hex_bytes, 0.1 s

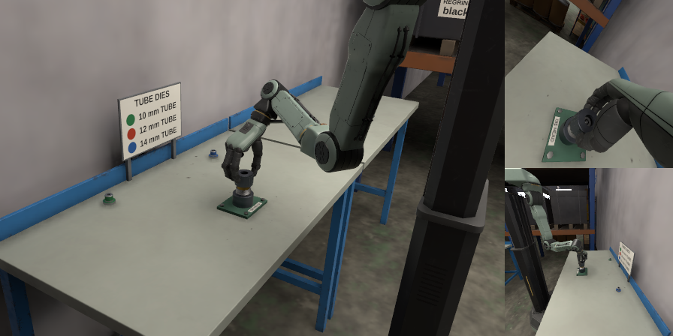R 6 573 1233, 0 100 0, -78 0 -63, 50, tips 20 19 149, 31 89 150, 8 89 150, -13 52 68. Camera 684, 2 41 91, 100 -6 0

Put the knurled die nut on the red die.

7FF80082D7FE8017B7B01800800800800800800800800800800800800
